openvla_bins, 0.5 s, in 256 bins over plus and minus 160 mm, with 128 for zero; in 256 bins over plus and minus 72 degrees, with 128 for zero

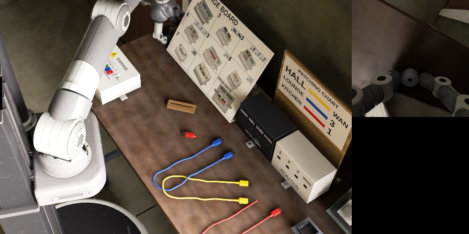R -32 -319 2148, 10 66 74, 55 -66 52, 24, tips 0 -25 176, 30 124 157, 0 22 178, -30 122 159. Camera 1521, 0 -62 -79

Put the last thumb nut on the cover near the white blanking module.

128 128 128 128 128 128 7 128 136 125 128 116 137 128 117 124 128 117 137
